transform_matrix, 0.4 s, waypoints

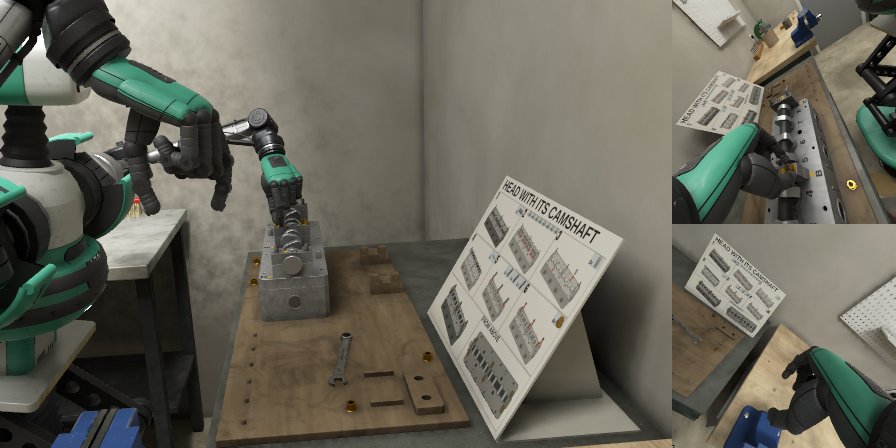R 347 -346 1216, 0 0 -100, 100 1 0, 30, tips 15 16 125, 15 78 126, 6 44 74, -10 40 66, -22 39 59. L 403 371 1011, 2 -5 -100, -33 94 -5, 6, tips 16 -32 125, 16 -61 125, 7 -45 62, -10 -43 56, -22 -42 51. Base. Camera 461 -944 1341, 5 97 -26, 100 -6 -5
right matrix: -0.008 1.000 0.000 0.347 1.000 0.008 -0.003 -0.346 -0.003 0.000 -1.000 1.216; gripper: 0.030; thumb: 0.015 0.016 0.125; index: 0.015 0.078 0.126; middle: 0.006 0.044 0.074; ring: -0.010 0.040 0.066; little: -0.022 0.039 0.059
left matrix: -0.945 -0.327 0.015 0.403 -0.328 0.944 -0.046 0.371 0.001 -0.048 -0.999 1.011; gripper: 0.006; thumb: 0.016 -0.032 0.125; index: 0.016 -0.061 0.125; middle: 0.007 -0.045 0.062; ring: -0.010 -0.043 0.056; little: -0.022 -0.042 0.051
base: 0.000 0.000 0.000

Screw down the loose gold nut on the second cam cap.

right matrix: -0.004 1.000 0.004 0.348 1.000 0.004 -0.004 -0.346 -0.004 0.004 -1.000 1.215; little: -0.021 0.039 0.060
left matrix: -0.255 -0.966 0.044 0.403 -0.967 0.255 -0.010 0.370 -0.002 -0.045 -0.999 1.011; gripper: 0.008; thumb: 0.016 -0.031 0.124; index: 0.015 -0.061 0.125; middle: 0.007 -0.044 0.065; ring: -0.010 -0.041 0.058; little: -0.021 -0.040 0.053
